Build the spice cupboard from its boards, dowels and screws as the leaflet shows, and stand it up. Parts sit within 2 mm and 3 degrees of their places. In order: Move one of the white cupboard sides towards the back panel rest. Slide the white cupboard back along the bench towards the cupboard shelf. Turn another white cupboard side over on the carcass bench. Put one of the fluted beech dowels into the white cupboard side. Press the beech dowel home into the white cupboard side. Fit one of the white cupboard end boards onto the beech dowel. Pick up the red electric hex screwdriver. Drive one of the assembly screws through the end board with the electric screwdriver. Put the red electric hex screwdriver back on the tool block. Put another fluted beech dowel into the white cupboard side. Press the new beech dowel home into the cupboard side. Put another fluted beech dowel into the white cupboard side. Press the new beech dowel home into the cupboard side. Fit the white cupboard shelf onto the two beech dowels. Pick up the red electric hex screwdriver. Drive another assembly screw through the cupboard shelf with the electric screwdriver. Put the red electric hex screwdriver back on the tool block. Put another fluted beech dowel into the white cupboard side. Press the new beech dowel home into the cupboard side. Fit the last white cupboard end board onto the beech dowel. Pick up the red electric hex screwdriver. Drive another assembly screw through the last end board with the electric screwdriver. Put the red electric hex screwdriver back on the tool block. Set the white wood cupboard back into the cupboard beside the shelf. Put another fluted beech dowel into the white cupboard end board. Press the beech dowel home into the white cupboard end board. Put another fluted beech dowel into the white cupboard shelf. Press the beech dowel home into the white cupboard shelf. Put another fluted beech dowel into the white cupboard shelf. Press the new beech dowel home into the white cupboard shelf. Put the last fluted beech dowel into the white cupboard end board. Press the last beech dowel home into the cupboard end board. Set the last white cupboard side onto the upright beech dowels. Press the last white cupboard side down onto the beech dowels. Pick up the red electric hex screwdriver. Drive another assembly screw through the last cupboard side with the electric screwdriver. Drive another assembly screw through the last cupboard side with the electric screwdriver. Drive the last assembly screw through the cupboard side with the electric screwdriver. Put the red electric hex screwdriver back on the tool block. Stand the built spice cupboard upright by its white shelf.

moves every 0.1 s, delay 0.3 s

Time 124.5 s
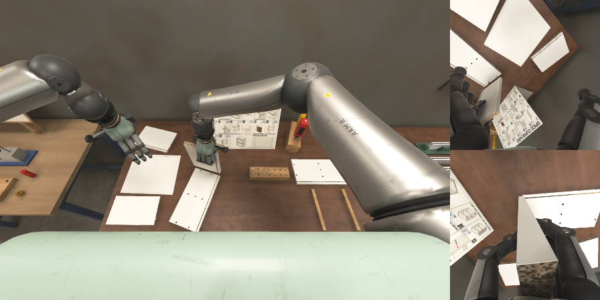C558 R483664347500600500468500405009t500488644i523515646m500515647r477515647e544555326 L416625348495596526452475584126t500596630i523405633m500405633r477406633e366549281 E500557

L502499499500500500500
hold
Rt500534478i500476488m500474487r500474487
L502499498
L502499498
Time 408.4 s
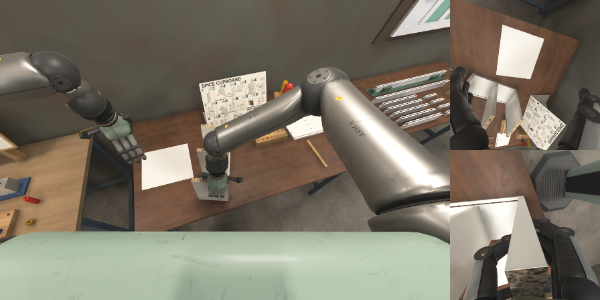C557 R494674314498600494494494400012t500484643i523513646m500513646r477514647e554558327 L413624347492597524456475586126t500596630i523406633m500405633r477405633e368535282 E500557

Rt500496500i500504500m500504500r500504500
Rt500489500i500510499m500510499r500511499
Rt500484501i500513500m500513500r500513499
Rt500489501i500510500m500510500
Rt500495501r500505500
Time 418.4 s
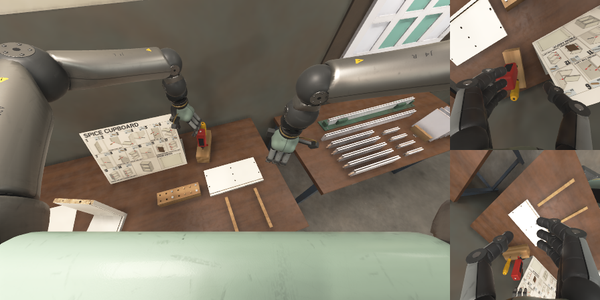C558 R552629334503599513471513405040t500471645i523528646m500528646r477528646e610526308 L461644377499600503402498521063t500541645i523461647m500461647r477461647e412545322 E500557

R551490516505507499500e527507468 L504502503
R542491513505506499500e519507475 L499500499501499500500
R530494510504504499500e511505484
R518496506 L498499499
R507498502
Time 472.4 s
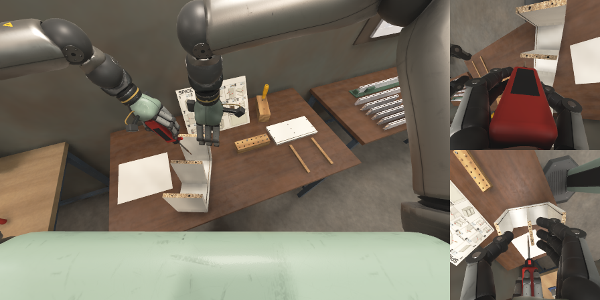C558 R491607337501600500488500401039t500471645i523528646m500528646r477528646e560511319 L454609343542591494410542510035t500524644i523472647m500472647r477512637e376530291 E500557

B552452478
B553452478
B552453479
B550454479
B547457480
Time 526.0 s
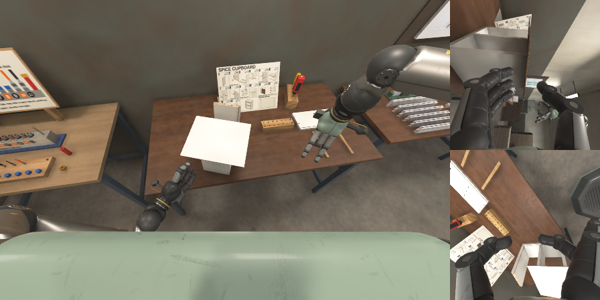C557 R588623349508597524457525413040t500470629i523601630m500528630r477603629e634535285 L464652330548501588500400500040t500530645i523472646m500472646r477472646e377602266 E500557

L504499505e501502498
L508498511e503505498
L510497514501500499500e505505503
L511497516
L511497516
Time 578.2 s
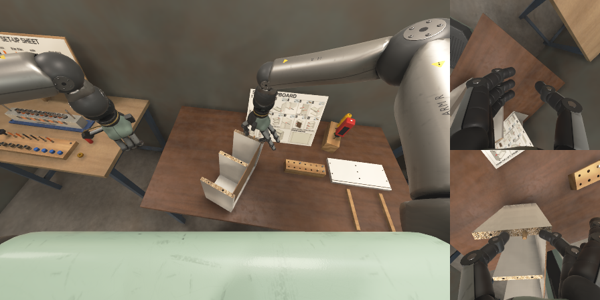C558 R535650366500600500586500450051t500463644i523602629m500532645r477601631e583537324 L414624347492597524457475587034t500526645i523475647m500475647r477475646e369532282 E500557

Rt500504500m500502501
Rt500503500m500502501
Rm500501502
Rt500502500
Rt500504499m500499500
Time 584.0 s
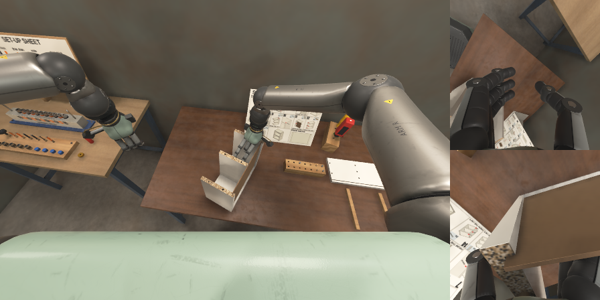C557 R535673368500600501434501425040t500471645i523602629m500528647r477602629e581561326 L415624348492597525457475587034t500526645i523475647m500475647r477475646e369532284 E500557

R502508496
R502500496
R502488497
R502476498
R501462498
R500455496e505472501
R500455497
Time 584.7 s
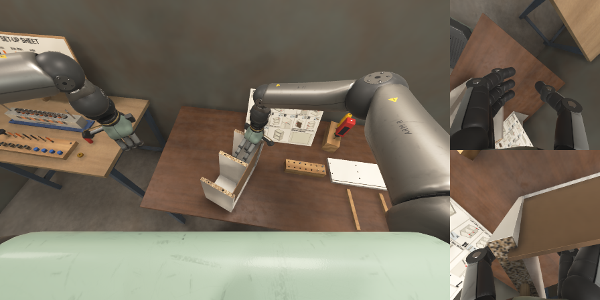C558 R535668366500600500434500425040t500471645i523602629m500528647r477602629e583557324 L414624347492597524457475587034t500526645i523475647m500475647r477475646e369532282 E500557

R501460499
R501470500
R501481500
R501490499
hold
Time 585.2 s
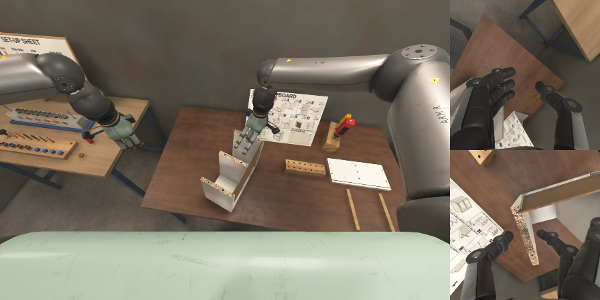C557 R535648367500600500434500425040t500471645i523602629m500528647r477602629e587546324 L414625347492597525457475587034t500526645i523475647m500475647r477475646e369532283 E500557

hold
hold
R501510499
R501521500500500499500
R501530499
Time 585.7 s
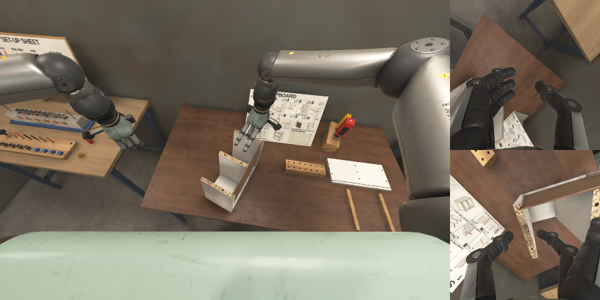C558 R535645366500600500434500425040t500471645i523602629m500528647r477602629e587543323 L414625347492597524457475587034t500526645i523475647m500475647r477475646e369532282 E500557

R501534499
R502537499
R502535499
R502529498
R501521498
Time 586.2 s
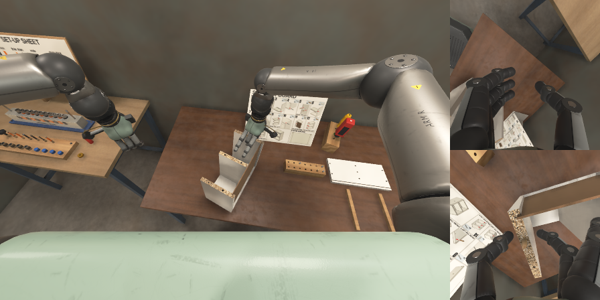C558 R535659366502600499434501425040t500471645i523602629m500528647r477602629e584551324 L414625347492597524457475587034t500526645i523475647m500475647r477475646e369532282 E500557

R501513499
R501510499
R501507499
R501505498
R501503498
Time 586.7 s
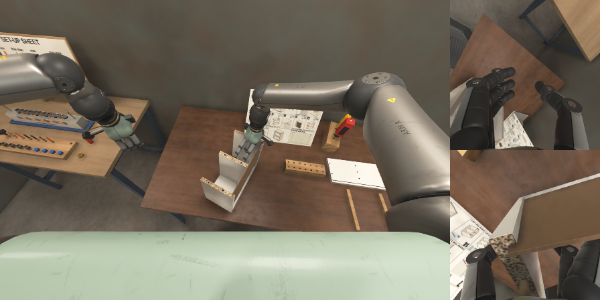C558 R535671366501600500434501425040t500471645i523602629m500528647r477602629e581560324 L414625347492597524457475587034t500526645i523475647m500475647r477475646e369532282 E500557

R501503498
hold
R501503498
hold
hold
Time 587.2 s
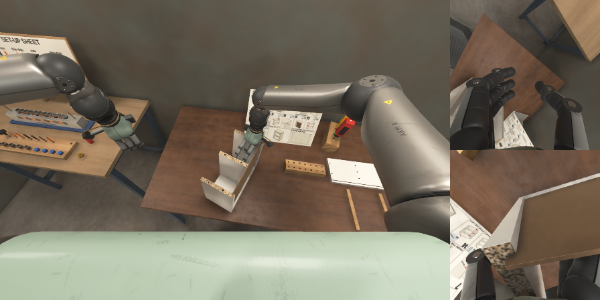C557 R535673367501600500434501425040t500471645i523602629m500528647r477602629e581561325 L414625347492597524457475587034t500526645i523475647m500475647r477475646e369532283 E500557

R501506498
R502509498
R502511498
R502513497
R502514497
R502515497
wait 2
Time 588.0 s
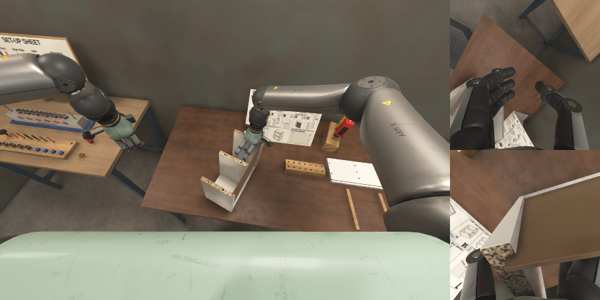C557 R535673368501600501434501425040t500471645i523602629m500528647r477602629e581562326 L415625348492597525457475587034t500526645i523475647m500475647r477475646e369532284 E500557

R502516497e491506502
Re491507502
R503516496
hold
hold
R503517496
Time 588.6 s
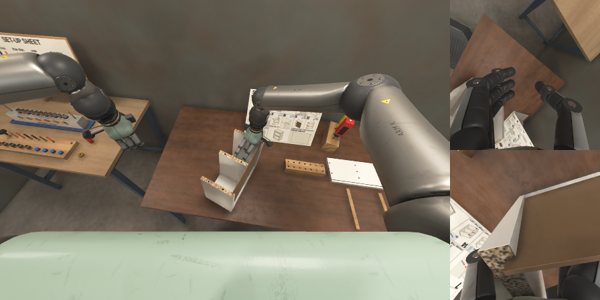C557 R535673369501600501434501425040t500471645i523602629m500528647r477602629e580561326 L415624348492597525457475587034t500526645i523475647m500475647r477475646e369532284 E500557

R502518496
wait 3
R503518496
hold
R503518496
R503519496
hold
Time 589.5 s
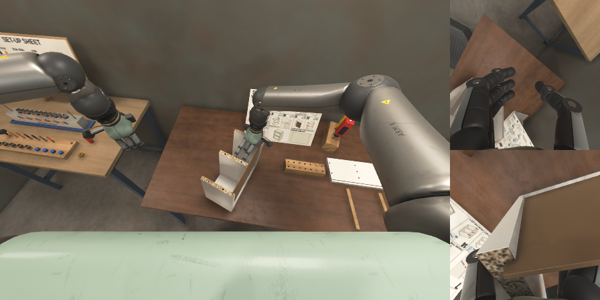C557 R535674369501600502434502425040t500471645i523602629m500528647r477602629e580561326 L415624348493597525457475587034t500526645i523475647m500475647r477475646e369532285 E500557

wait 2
R502510496
R502502496
R502492497
R501479497
R500463497
R501454496
R500452497
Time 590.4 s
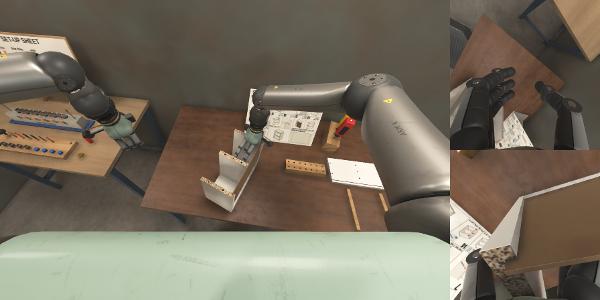C558 R535672367501600500434501425040t500471645i523602629m500528647r477602629e581560324 L414624348492597524457475587034t500526645i523475647m500475647r477475646e369532283 E500557

R500456499e503473499
R501467500
R501478500
R501489499
R501497498
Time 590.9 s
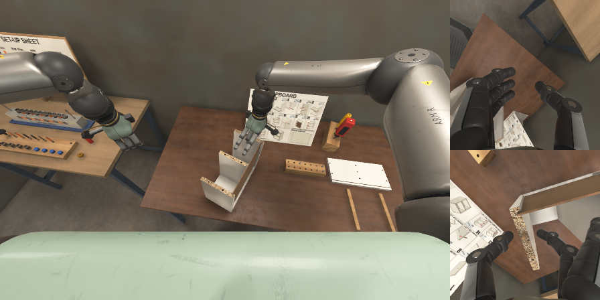C557 R535649367501600500434501425040t500471645i523602629m500528647r477602629e586546324 L414623347492597525457475587034t500526645i523475647m500475647r477475646e369532283 E500557

hold
hold
hold
hold
hold
R501501499
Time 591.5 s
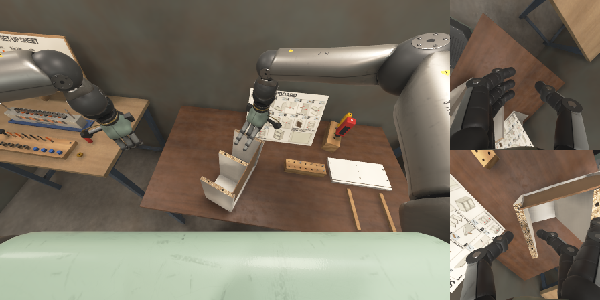C558 R535643367501600500434501425040t500471645i523602629m500528647r477602629e586542323 L414623347492597524457475587034t500526645i523475647m500475647r477475646e369531282 E500557

hold
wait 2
R510494498t500503500m500496500
R522491497500502500500t500505500m500495500
R539493495500504501500m500495500
R553498493500505501500t500505500m500495500
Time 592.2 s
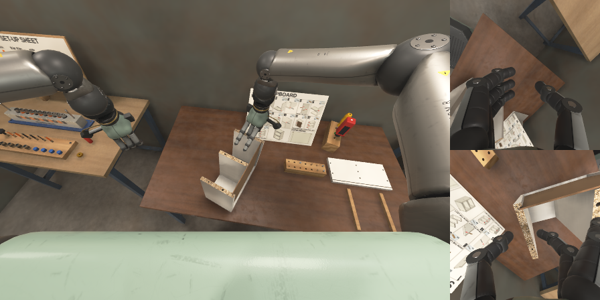C558 R535643367501600500434501425040t500471645i523602629m500528647r477602629e586542323 L414623347492597524457475587034t500526645i523475647m500475647r477475646e369531282 E500557

R560500492500506500500t500505500m500495500e539499481
R562501492500506500500t500505500e538496478
R561501492500506501500t500509497i500498502m500485495r500498502
R560501492500506500500t500501500i500500499m500499500r500501500
R559501493500506500500t500500501
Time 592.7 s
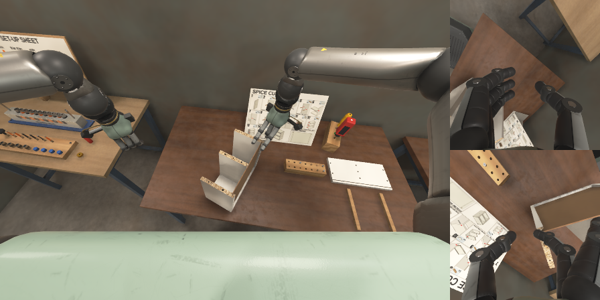C558 R556642364501600500429500430027t500476645i523602629m500521647r477602629e603541316 L414624347493597524457475587034t500526645i523475647m500475647r477475646e369532282 E500557

R559506493500505500500
R557516493500505500500t500499501i500504497
R552528493500504500500i500504496m500501500e515512486
R542539494e505516495
R533547496500501500500i500501499
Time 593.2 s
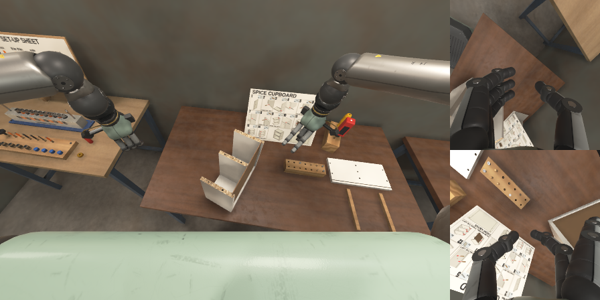C558 R589643361500600500421500438020t500480645i523599632m500518646r477602630e622542302 L414624347492597524457475587034t500526645i523475647m500475647r477475646e368532282 E500557

R527553496
R523553496501501499500
R521548497
R517541497
R512530497
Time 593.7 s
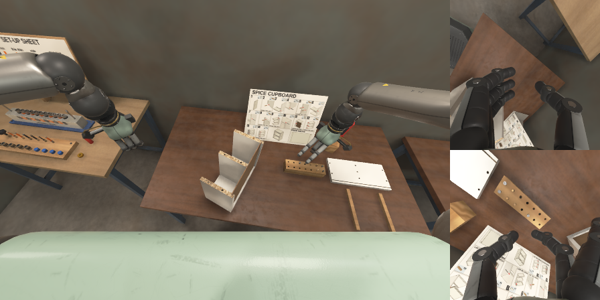C558 R610666359499600499419498441021t500480645i523603629m500519647r477601630e625552299 L414624347492597524457475587034t500526645i523475647m500475647r477475646e368532283 E500557

R507518498
R504508499
hold
hold
hold
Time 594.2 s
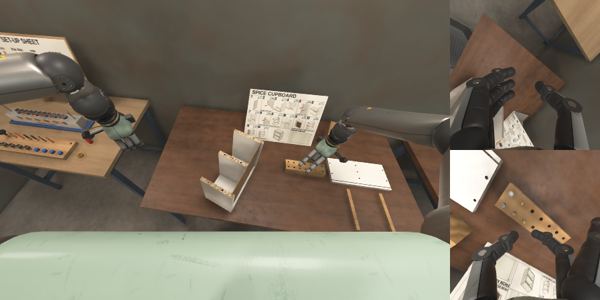C558 R619686358500600499419499442021t500480645i523603629m500519647r477601630e621564301 L414624347492597524457475587034t500526645i523475647m500475647r477475646e368532282 E500557

hold
hold
R499498499
R498498499
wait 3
R500506498
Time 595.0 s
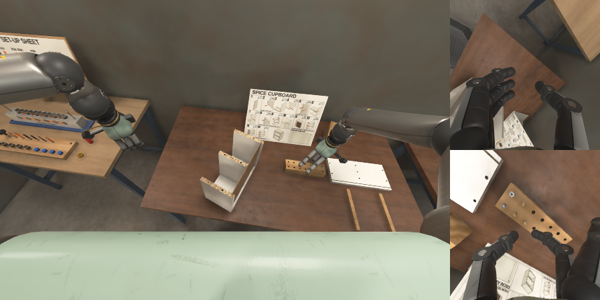C558 R619687358500600500419500442021t500480645i523603629m500519647r477601630e621565301 L414624347492597524457475587034t500526645i523475647m500475647r477475646e368532282 E500557

R500514498
R500517498
R499515498
R500513498
R499510499
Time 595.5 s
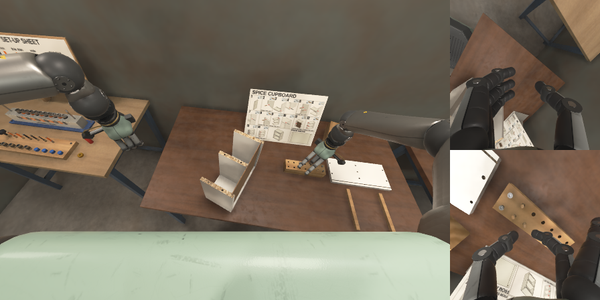C558 R619691358500600500419500442021t500480645i523603629m500519647r477601630e620567301 L414624347492597524457475587034t500526645i523475647m500475647r477475646e368532283 E500557

R500509498
R500509499
hold
hold
R500499499
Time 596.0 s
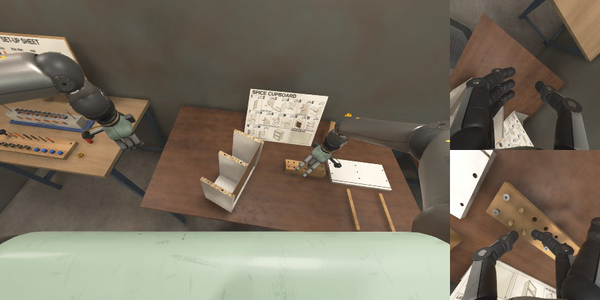C558 R619698357500600500419500442021t500480645i523603629m500519647r477601630e617572303 L414624347492597524457475587034t500526645i523475647m500475647r477475646e368532283 E500557

hold
Rt500502500m500498500
Rt500505500m500495500
hold
Rt500505500m500495500
Rt500505500m500495500
Rt500505500m500495500
Rt500505500m500495500
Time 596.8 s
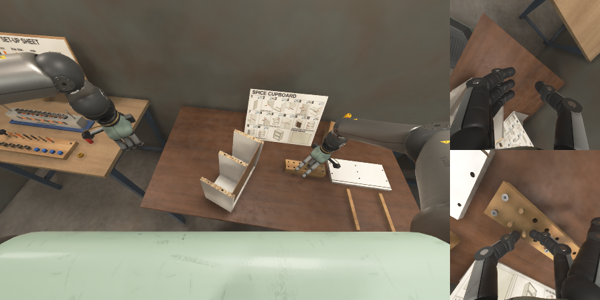C558 R619699357500600500419500442014t500483645i523603629m500515647r477601630e616573303 L414624347492597524457475587034t500526645i523475647m500475647r477475646e368532283 E500557

Rt500505500m500495500
Rt500502499m500497499r500501499
Rt500505497i500496503m500492496r500499501
Rt500506497i500494505m500489495r500495504
Ri500494505m500490495r500493506
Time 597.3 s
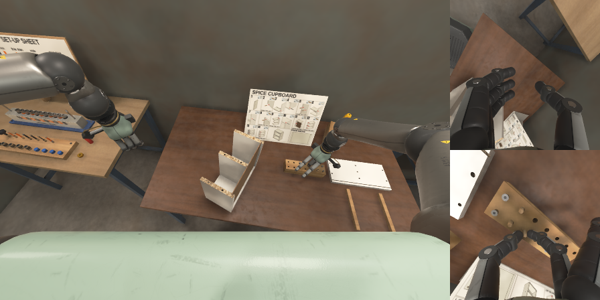C558 R619699357500600500419500442005t500488646i523603629m500510648r477601630e616573303 L414624347492597524457475587034t500526645i523475647m500475647r477475646e368532283 E500557

Rt500507498i500494505m500490496r500493506
Ri500494505r500494505
Rt500507497i500493505r500494504
Ri500493504
R500495499i500493504
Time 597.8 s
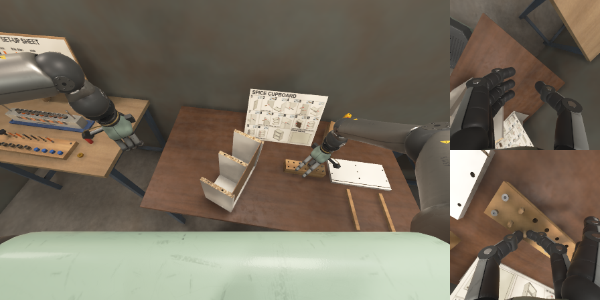C558 R619699357500600500419500442003t500488645i523596635m500509646r477594636e616573303 L414624347492597524457475587034t500526645i523475647m500475647r477475646e368532282 E500557

R500490499i500493504r500496502e501492502
R500486499i500493504r500495503
R500485498i500493504r500495503
R500484498r500495503
R500486499
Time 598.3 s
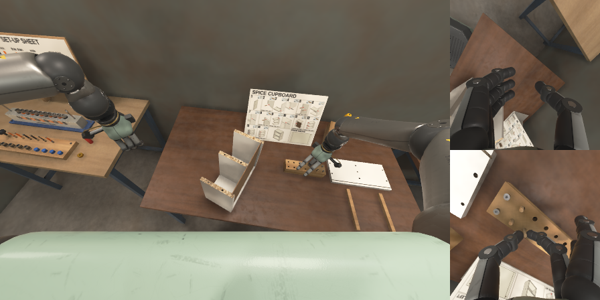C558 R619696357500600500419500442003t500489645i523585641m500510647r477587641e617571303 L414624347492597524457475587034t500526645i523475647m500475647r477475646e368532282 E500557

R500491499
hold
hold
R499499499
R498498499
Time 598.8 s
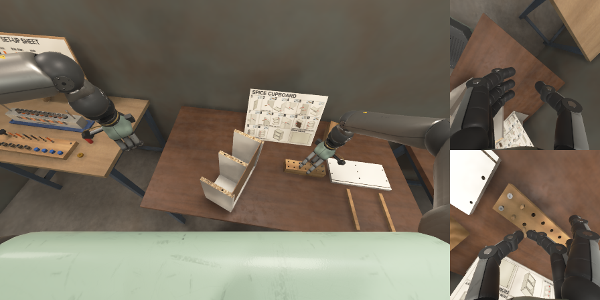C558 R619690357500600500419500442003t500489645i523580645m500510647r477582644e620566301 L414624347492597524457475587034t500526645i523475647m500475647r477475646e368532283 E500557

R494490498
R489481496
R482469494
R475460493
R470454492
R467452491e506475495
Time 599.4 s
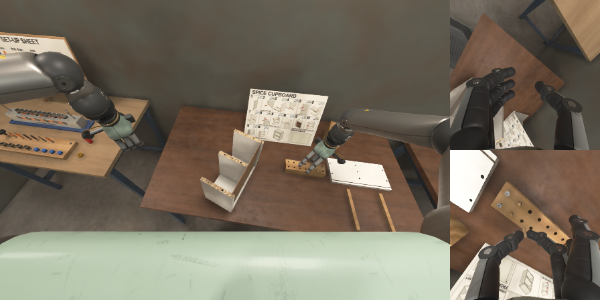C558 R616686357500600500419500442003t500489645i523580645m500510647r477582644e622563300 L414624347492597524457475587034t500526645i523475647m500475647r477475646e368532282 E500557

R462454491500499500500e502475500
R457460489499498500500
R451467488498496501500
R448476487498495501500
R445482487498495501500
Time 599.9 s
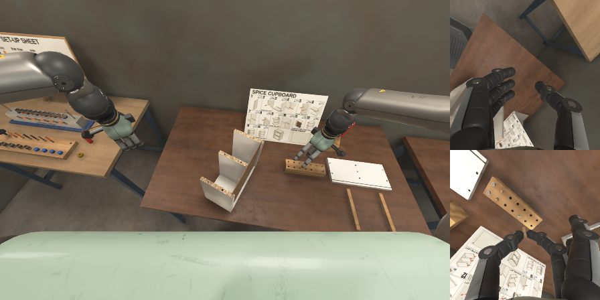C558 R600662353500600501419501441003t500489645i523580645m500510647r477582644e628550296 L414624347492597524457475587034t500526645i523475647m500475647r477475646e368532283 E500557

R443486487498494501500
R442488486498494502500e474494524
R442488486499494502500
R443488485499494502500
R443488485499494502500
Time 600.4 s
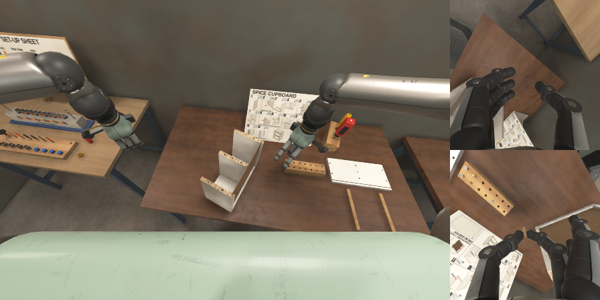C558 R571649346499600498425498434003t500489645i523580645m500510647r477582644e621545303 L414624347492597524457475587034t500526645i523475647m500475647r477475646e368532283 E500557

R444488486498494502500
R444488486498494502500e462495522
R450489488499495501500e464494519
R458490489499496501500e467496515
R470493492499497501500
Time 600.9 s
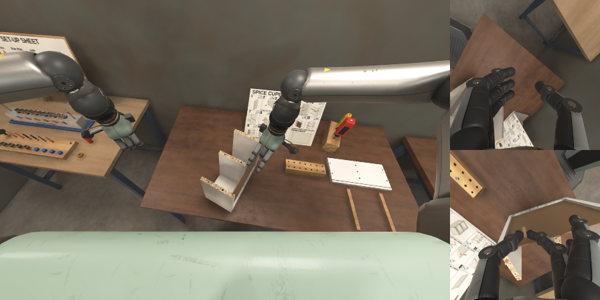C558 R540643339496600496433494426003t500489645i523580645m500510647r477582644e605543315 L414624347492597524457475587034t500526645i523475647m500475647r477475646e369532283 E500557

R482496494500498501500
R493498496
hold
R501499499500500501500
Rt500506498i500499500m500489495
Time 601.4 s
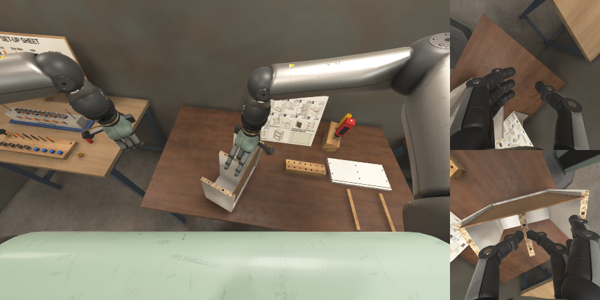C558 R520639334496600494438493422003t500489645i523580645m500510647r477582644e590541322 L415624347493597524457475587034t500526645i523475647m500475647r477475646e369532283 E500557

R501500499
R501503500
R502507501499500501500
R502508501498500501500
R503508501
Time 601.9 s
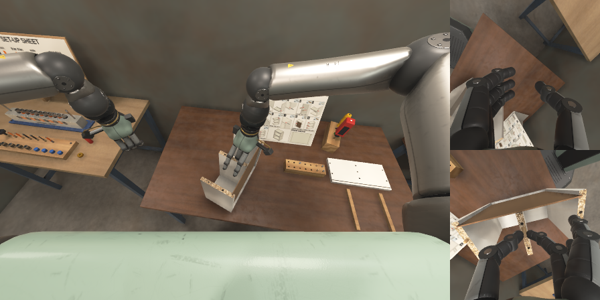C558 R519639334495600494438492422003t500489645i523579645m500509647r477582644e590541322 L414624347492597524457475587034t500526645i523475647m500475647r477475646e369532282 E500557

R502507500
R501506499
R500504499
R500503500
R500503500
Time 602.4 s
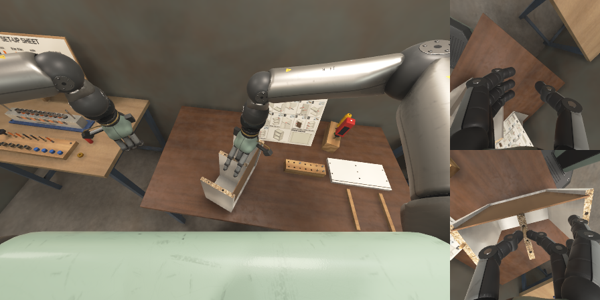C558 R519643335494599492438490422003t500489645i523578645m500509646r477582644e590544322 L414624347492597524457475587034t500526645i523475647m500475647r477475646e369532282 E500557

R500503500
R501503499
R501503498
R501502498
hold
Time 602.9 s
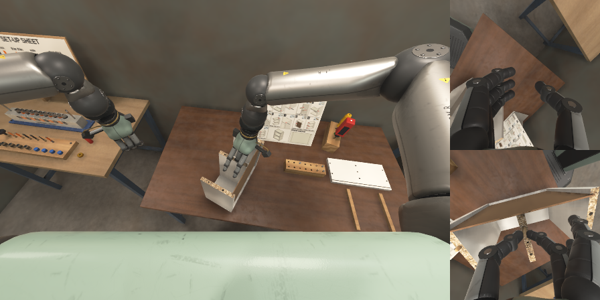C558 R519646335494599492438490422003t500489645i523578645m500509646r477582644e589546323 L414624347492597524457475587034t500526645i523475647m500475647r477475646e369532282 E500557

hold
Rt500505498i500499500m500492497
Rt500502499i500499500m500497499
Rt500499500i500501500m500501500
Ri500501500
Rt500499500
Rt500499500m500501500
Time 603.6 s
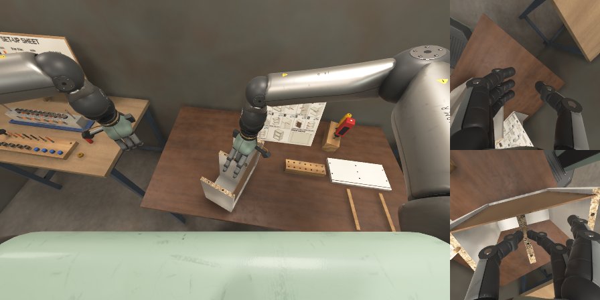C558 R519646335494600492438490422004t500489645i523577645m500510647r477582644e589546323 L414624347492597524457475587034t500526645i523475647m500475647r477475646e369532283 E500557

Rt500496500m500503500
Rt500492500i500508496m500507500r500507496
Rt500490500i500514492m500509500r500512493
Rt500489500i500515491m500511500r500515490
Rt500489500i500513491m500511500r500513490
Ri500511491r500510492
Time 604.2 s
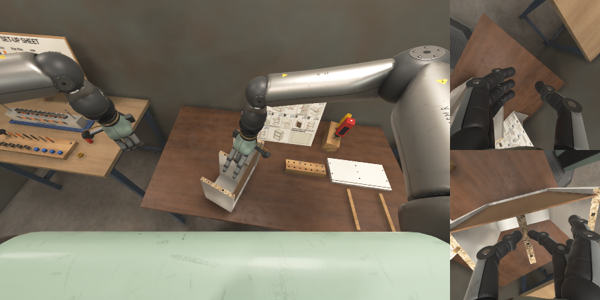C558 R519647335494599492438490422012t500485645i523580644m500514647r477583643e589546323 L414624347492597524457475587034t500526645i523475647m500475647r477475646e369532282 E500557

Ri500508493
Ri500506495r500504497
Ri500503498
hold
Rr500501499
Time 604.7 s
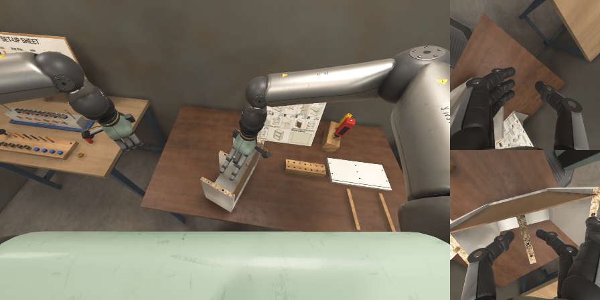C558 R519647335494599492438490422038t500472645i523599632m500527647r477601631e589546323 L414624347492597524457475587034t500526645i523475647m500475647r477475646e369532282 E500557

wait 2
Rr500502498
hold
R501500499502500498500
R501501498504500497500
R500502498505500496500
R500503498505500496500
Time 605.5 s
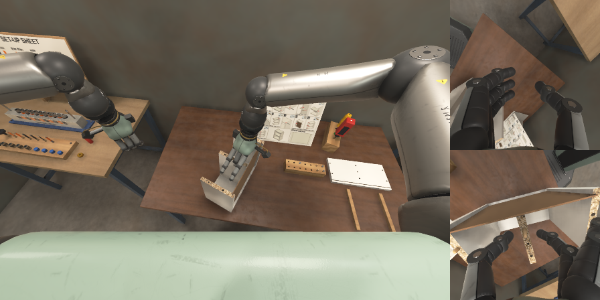C558 R519647335494600492438490422039t500471645i523602629m500528647r477601631e589546323 L414624347492597524457475587034t500526645i523475647m500475647r477475646e369532282 E500557

R499508499
R498513500501500499500
R499519501
R499523501
R500526499
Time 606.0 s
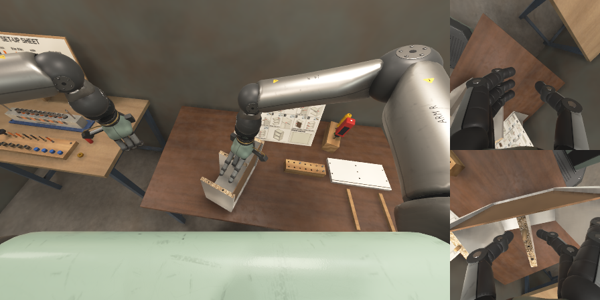C558 R518650335500600499438499422039t500471645i523602629m500528647r477601631e584547324 L414624347492597524457475587034t500526645i523475647m500475647r477475646e369532283 E500557

R501526498e494513501
R501522499e496512500
R501516499e497510500
R501513499
R501510499
